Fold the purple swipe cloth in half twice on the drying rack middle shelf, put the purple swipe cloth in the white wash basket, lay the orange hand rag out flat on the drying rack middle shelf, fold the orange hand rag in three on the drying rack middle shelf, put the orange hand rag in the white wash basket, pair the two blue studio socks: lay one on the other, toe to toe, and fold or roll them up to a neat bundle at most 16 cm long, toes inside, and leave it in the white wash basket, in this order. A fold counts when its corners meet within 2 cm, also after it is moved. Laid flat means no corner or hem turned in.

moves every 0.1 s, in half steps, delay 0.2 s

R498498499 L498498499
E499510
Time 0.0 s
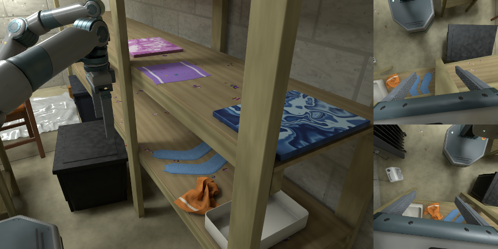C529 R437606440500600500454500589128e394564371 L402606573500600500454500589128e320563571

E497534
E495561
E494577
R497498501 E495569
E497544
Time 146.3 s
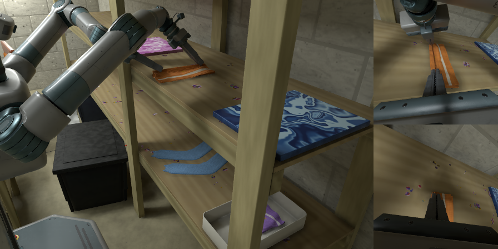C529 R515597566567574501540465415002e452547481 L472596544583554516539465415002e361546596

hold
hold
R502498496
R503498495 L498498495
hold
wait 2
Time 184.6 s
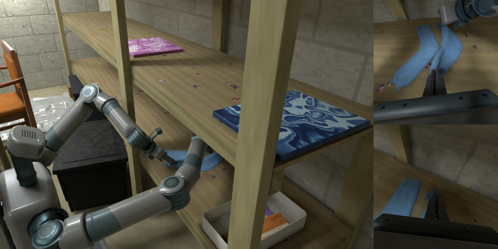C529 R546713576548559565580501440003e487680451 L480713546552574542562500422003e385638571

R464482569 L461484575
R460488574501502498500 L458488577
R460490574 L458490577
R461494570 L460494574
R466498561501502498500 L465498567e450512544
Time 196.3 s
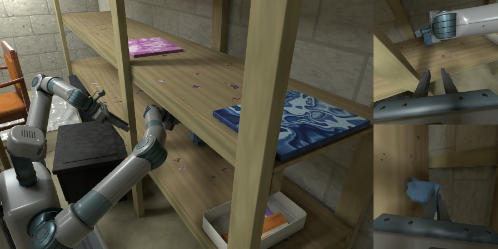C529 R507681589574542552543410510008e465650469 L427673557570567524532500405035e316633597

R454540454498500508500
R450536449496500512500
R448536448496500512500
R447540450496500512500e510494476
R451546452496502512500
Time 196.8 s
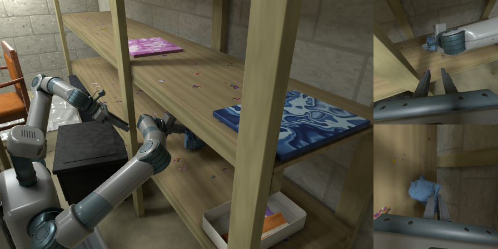C529 R498691581573545552546412511008e469651463 L427673557570567524532500405035e316633597

R450548454497500514500
R453550455497500514500
R455548456498500512500
R457546457497500510500
R459544458495500509500
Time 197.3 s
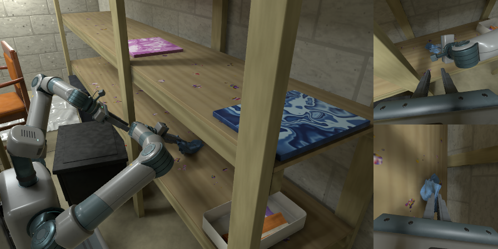C529 R487701570568552551554417513008e472650458 L427673557570567524532500405035e316633597

R459542461497500510500
R461542462498502508500e505506494
R460540464498502508500
R464538465498500508510
R470524471497500505506
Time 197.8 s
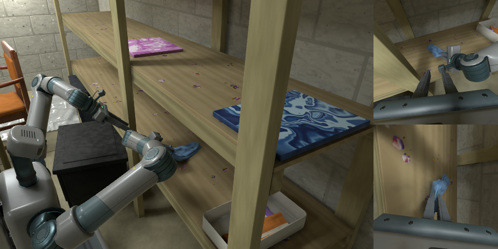C529 R478711562564558550560421514008e474652455 L427673557570567524532500405035e316633597

R478508477498500504510
R482496482
R482490482499500502505
R476482476499500506500
R473472475498500512511
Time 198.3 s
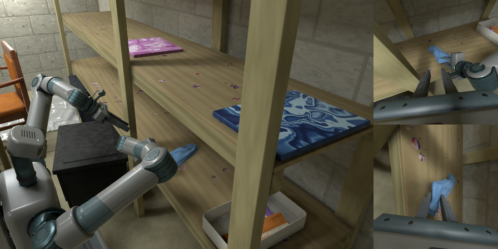C529 R472716556562561549563424515029e475653454 L427673557570567524532500405035e316634597

R480454478495500522500
R490442488492500532514
R507442504488494541500
R519452519486488545510
R534474531484478544500
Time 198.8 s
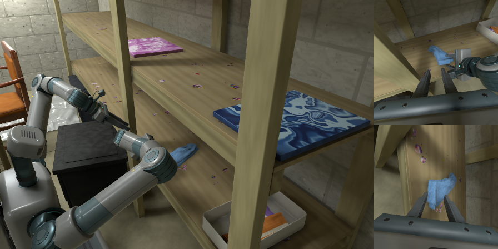C529 R468709552555569547571432517055e475649448 L427673557570567524532500405035e316634597

R541492539484472544510
R546504542483466541500
R546508542483466541510
R544508541484466539500
R543508538485468537510
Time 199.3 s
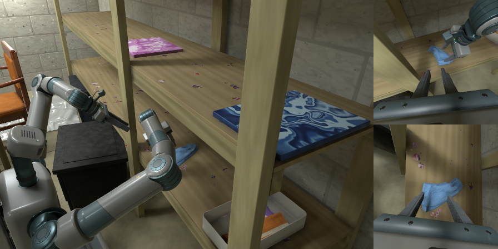C529 R475704558521588543585462536075e479656447 L427673557570567524532500405035e316634597

R536508535488472532500
R531506527491476527500
R528504524492480520500
R526502520493484519500
R516502513495490513500
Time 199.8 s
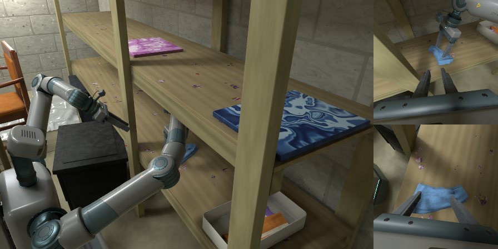C529 R483706566486593533580491559095e476667464 L427673557570567524532500405035e316633597

R506502505
R503498499500498500500
hold
hold
R500522504499492497500
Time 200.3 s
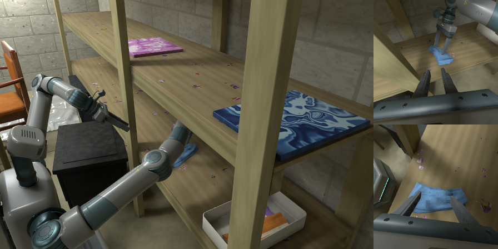C529 R486707569475593528576501565095e469670477 L427673557570567524532500405035e316633597

R497546510496484495500
R497560510496482495500
R499556506497486496500
R501548503
R500540500
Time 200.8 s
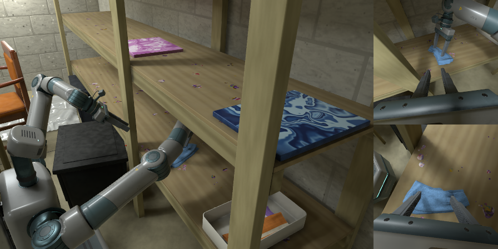C529 R486713571475594524571501571095e467672481 L427673557570567524532500405035e316633597

R498526499
R499510497500500500490
R501508498500500500490
R501508498500500500490
R504506497501500498490
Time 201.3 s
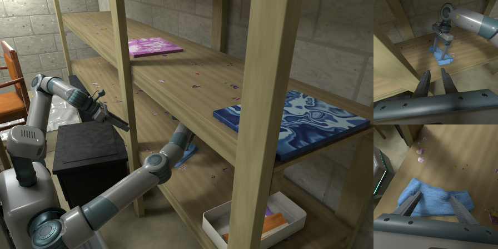C529 R486720571474594523568501573094e469676481 L427673557570567524532500405035e316633597

R504506497501500498490
R504506497501500498490
R504506497501500498490
R504506497501500498490
R505506498501500498490
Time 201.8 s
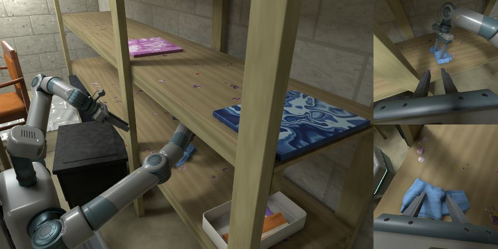C529 R487720571474594523568501573067e469676481 L427673557570567524532500405035e316634597

R505506498501500498490
R504506497501500498490
R504504497501500498490
R503504499501500498490
R503504499501500498490
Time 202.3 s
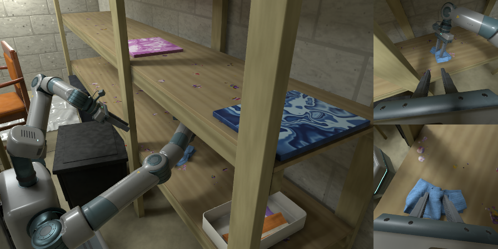C529 R487720570474594523568501573047e469676481 L427673557570567524532500405035e316634597

R500504500501500498490
R500504500501500498490
R500504500501500498490
R500504500501500498490
R501504498501500498490
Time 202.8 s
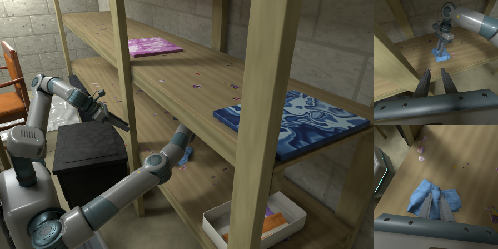C529 R487720570474594523568501573022e469676480 L427673557570567524532500405035e316633597

R501504498500500500492
R501504498500502500492
R500504500500502500492
R500504500501500498492
R500504500501500498493
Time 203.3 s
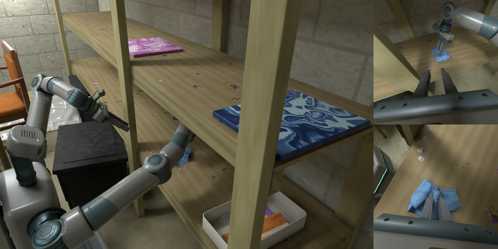C529 R487720570474594523568501573015e469676480 L427673557570567524532500405035e316633597

R501504498
hold
R501504498500500500500
hold
hold
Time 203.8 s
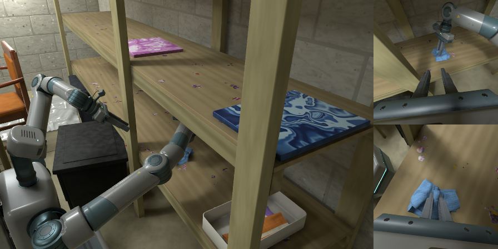C529 R487720570475594523568500573015e469676480 L427673557570567524532500405035e316633597

R500494500510500489500
R499482502519500481500
R497470501530500473500
R496458500536500469500e557476394
R495450497540500467500
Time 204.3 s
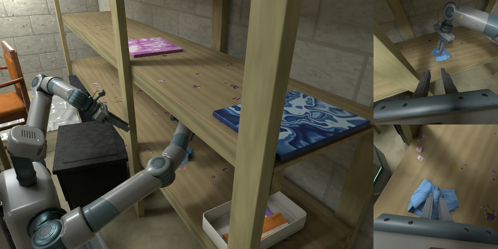C529 R487719571481594529568491573015e473675475 L427673557570567524532500405035e316634597

R496444495542500463500
R497440492542500463500
R503432486542498463500
R507424479542498463500
R513416471542498463500
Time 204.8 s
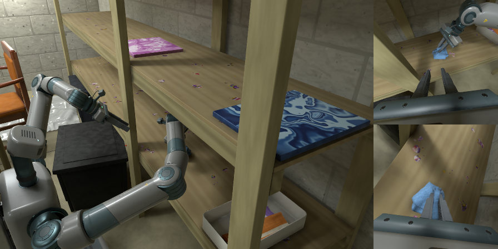C529 R487708570506583555560453564014e483670452 L427673557570567523532500405035e316633597

R520412461542500463500
R529418449539502464500
R538430439532506469500
R549446427522512480500
R559460416510520489500e503496420
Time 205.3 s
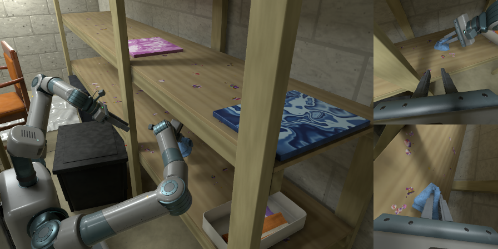C529 R491690562527558577542421545014e488666430 L427673557570567523532500405035e316634597

R569472407505524496500e499494423
R574480401502526496500e498496422
R577484396502526496500e498504422
R577488396502528496500e497508424
R577486396502528496500e495508427
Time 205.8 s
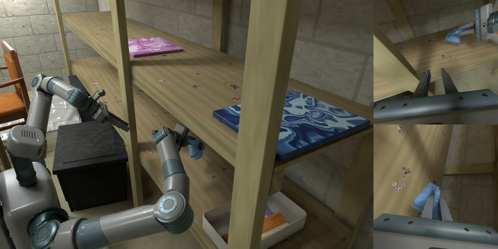C529 R506683543542550576542415533014e489666412 L427673557570567524532500405035e316634597

R577486396502528496500e492508428
R577484396502526496500
R577486396502526496500
R576486397502526496500
R576488397502528496500
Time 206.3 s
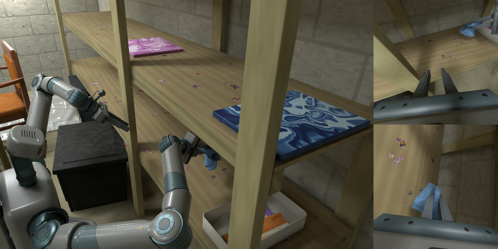C529 R523680520558548566546414523014e487668395 L427673557570567524532500405035e316633597

R573488398502526496500e486508445
R570490399501522498500
R565492401500514500500
R563496404
R560498407501504503500
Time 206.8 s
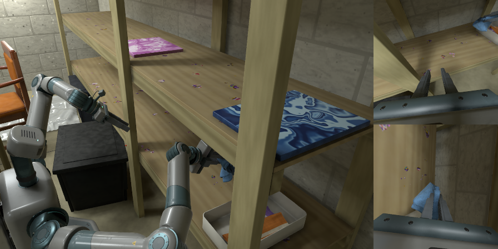C529 R539678498570546555547413514014e484671381 L427673557570567524532500405035e316633597

R557500408501502503500
R553504410
R550510416500502504500e480520451
R546524425497502510500
R540536435496500516500
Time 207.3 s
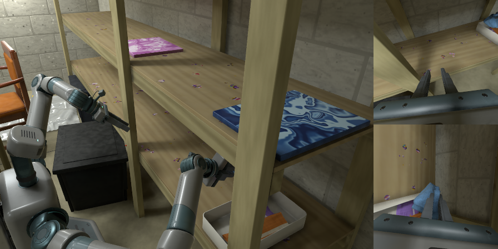C529 R552679477570548553549414513014e480677368 L427673557570567524532500405035e316633597

R535550446494500520500
R528552456496502521500
R516536474497502514500
hold
R499502497
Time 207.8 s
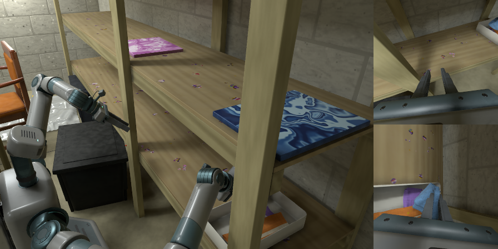C529 R561688464563558552560421515014e478680362 L427673557570567524532500405035e316633597

hold
hold
hold
hold
R496496503
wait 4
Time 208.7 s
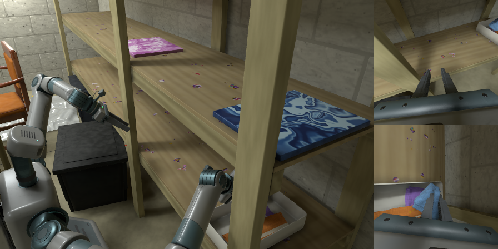C529 R561690464562559551561422516014e478681362 L427673557570567524532500405035e316633597

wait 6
R508510497501500503500
R516524495499502506500
R516536490498502508500
R506536488497504510500
R487534482497502514500
R473534479495502518500
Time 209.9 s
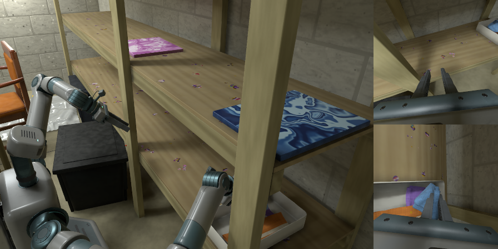C529 R563694463561561550563424516014e479682363 L427673557570567524532500405035e316633597

R461536475494500520500
R458536476495500518500
R457538475495500518500
R457538475496500516500e488502480
R457536478497500514500e487506477
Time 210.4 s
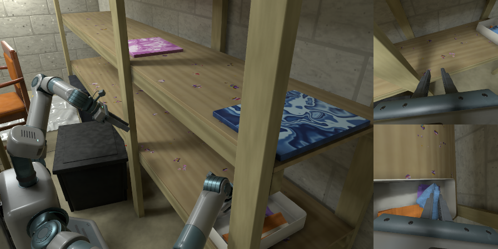C529 R558702459554570548572433517014e478684360 L427673557570567524532500405035e316633597

R459536479498500512500
R461536480499500511500
R465534480497500510510
R473520486
R482506491497500505507
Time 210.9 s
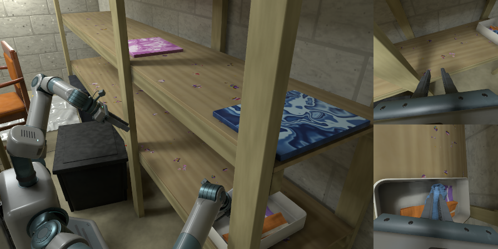C529 R549711454546575546578441519014e475686354 L427673557570567524532500405035e316633597

R488498496
R491492495498500504505
R486484493500500504500
R479472489500500504500
R472462485499500506500
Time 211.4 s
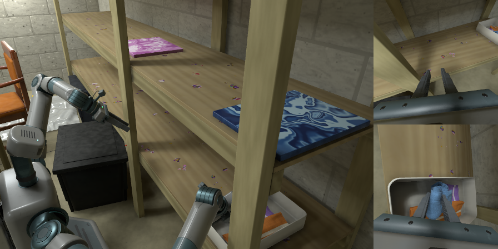C529 R545713452543578545580444520036e473687353 L427673557570567524532500405035e316633597

R466454482
R467444481500500500500
R467434481502500492500
R466420482505500482500
R468418483505500478500
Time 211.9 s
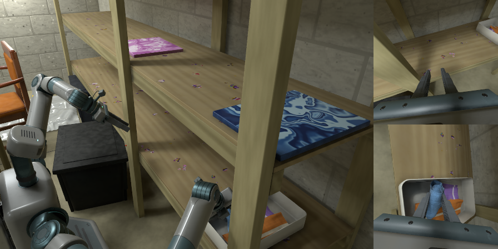C529 R540706448541579545582447520036e472685351 L427673557570567524532500405035e316633597

R479438489503500481500
R489468494501500489500
hold
hold
hold
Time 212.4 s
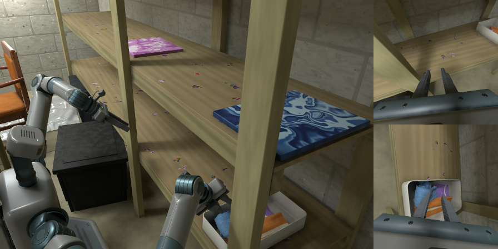C529 R534692445550573547575436518036e469685347 L427673557570567524532500405035e316633597

hold
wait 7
R476478490500500500517
R452458480500500500532e485490485
R433446472
R425452470500500500513
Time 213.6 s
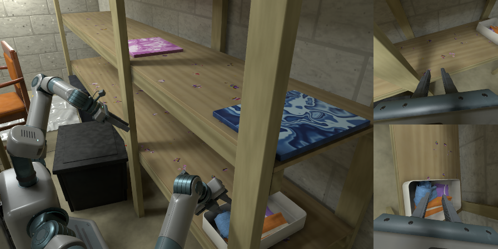C529 R532690444551572547575436518056e468685347 L427673557570567524532500405035e316633597

R421462470
R416470467500500500513
R414472466
R419476469
R443482479
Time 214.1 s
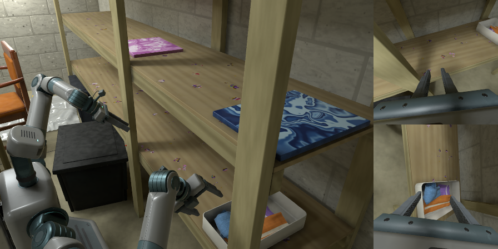C529 R516681437551572547574436518095e464684342 L427673557570567524532500405035e316633597

hold
hold
R497498501
R497498501
hold
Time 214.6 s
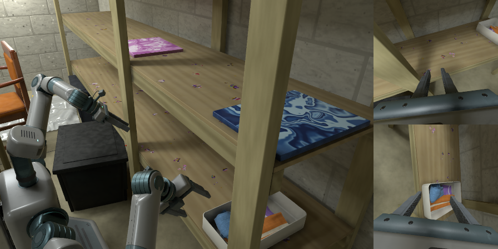C529 R507679434551572547574436518095e461685339 L427673557570567524532500405035e316634597

hold
hold
hold
hold
hold
